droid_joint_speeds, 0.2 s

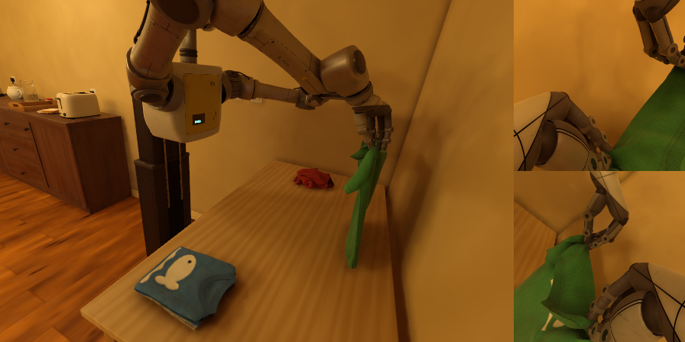R joints 114 55 -113 102 89 -18 10, 745 -79 1151, 34 0 -94, 43 89 15, 0, tips 19 49 132, 28 62 136, 6 61 135, -11 55 132. L joints 70 50 -56 110 39 -70 55, 750 113 1148, 33 -1 -94, -89 32 -32, 0, tips 18 -48 132, 25 -60 136, 6 -57 135, -11 -52 132. Torso joints 743. Base. Camera 715 -770 1313, -37 84 -39, 90 43 8

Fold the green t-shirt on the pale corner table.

[-0.09, -0.03, -0.01, 0.03, 0.07, 0.01, -0.07, 1.00, 0.000, 0.000, 0.000, 0.000, 0.000, 0.000, 0.001, -0.007, 0.002, 0.000, 0.000, 0.000, -0.11, 0.02, -0.03, 0.06, 0.01, 0.07, -0.06, 1.00, 0.000, 0.000, 0.000, 0.000, 0.000, 0.000, 0.000, 0.000, 0.000, 0.000, 0.000, 0.000, 0.000, 0.000, 0.000, 0.00]
